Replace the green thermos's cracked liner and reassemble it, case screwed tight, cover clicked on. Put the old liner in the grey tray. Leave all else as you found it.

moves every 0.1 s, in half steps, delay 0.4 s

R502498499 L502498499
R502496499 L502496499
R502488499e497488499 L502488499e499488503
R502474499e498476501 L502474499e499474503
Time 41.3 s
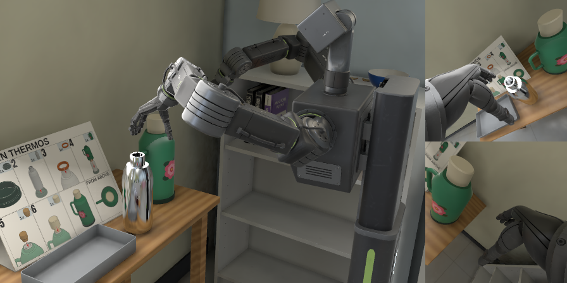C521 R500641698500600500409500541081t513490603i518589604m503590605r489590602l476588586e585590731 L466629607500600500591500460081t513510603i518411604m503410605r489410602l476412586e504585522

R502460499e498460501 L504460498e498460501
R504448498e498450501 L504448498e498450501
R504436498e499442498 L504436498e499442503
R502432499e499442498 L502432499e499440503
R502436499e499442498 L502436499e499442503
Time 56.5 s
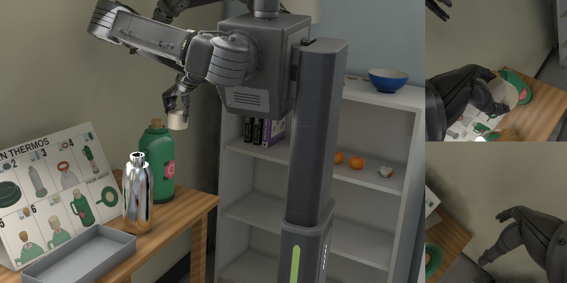C521 R451594698500600500408500539081t513489603i520589604m505590605r491533556l482533550e535543732 L481633654500600500568500426052t513493605i520428605m505428605r491465547l482465543e443555596

R516552455502562500500t500505500m500495500e429434443 L468558468500452502500e518522533
R518556455502568500500t500505501i500498500m500498500r500500499e418424421 L469578472500456502500e511550530
R520556454502572500500t500516501i500492501m500492500r500500498l501500499e410424404 L474598477500464502500e506576527
R521556456502572500500t500501500i500501500m500498500r500500499l501500500e407432390 L482616486500476500500
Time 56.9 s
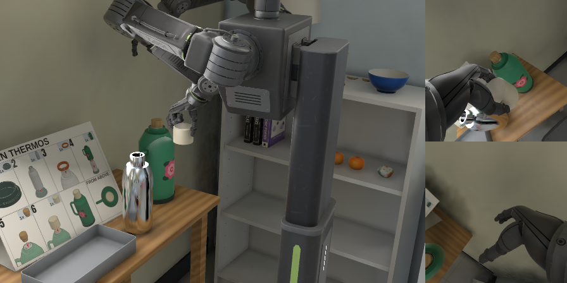C521 R452596697500600500412500547077t513494604i520581605m505585605r491533556l482533550e533542731 L484642646500600500585500448052t513493605i520428605m505428605r491465547l482465543e451552608

R521556456502572500500i500502500e408442378 L492628492e503616514
R521558456502572500500t500493499r500500501l500500501e410462379 L499632496e502630501
R520558454502574500500e415488392 L501634496t501459489i499522497r500499499e503636487
R520558452502574500500m500501500e420510406 L503626495e504630474
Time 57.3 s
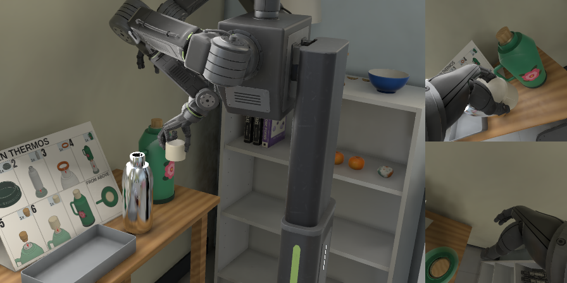C521 R454605689500600499435501576063t513502605i520577606m505580605r491533555l482533550e520531720 L479654641500600500596500472052t513493605i520428605m505428605r491465547l482465543e453559614

R520558452500572500500e427528425 L503614495e506622466
R520558454500570500500e435540441 L501592498e505600462
R521558456500568500500 L501570498e506578464
R518560463500556500500 L501554498t504459489e504562466
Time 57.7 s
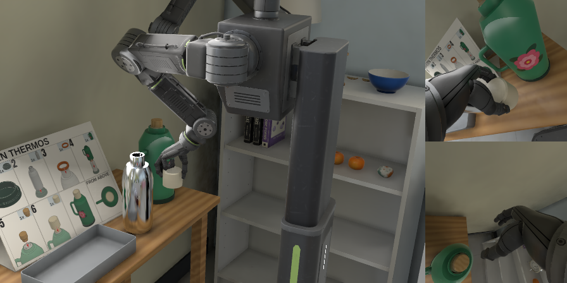C521 R458616682500600500472500596067t513500605i520579606m505579605r491533556l482533550e505523700 L478677641500600500597500477052t513493605i520428605m505428605r491465547l482465543e453579615

R512558473500540500500 L501544498t503468494i498516498m500517496e505554468
R507540484500522500500 L501530498t501489499i499505500m500506499e503536477
R504520493 Lt500501500i500499500m500499500
L502504500500498500500t500501500i500499500
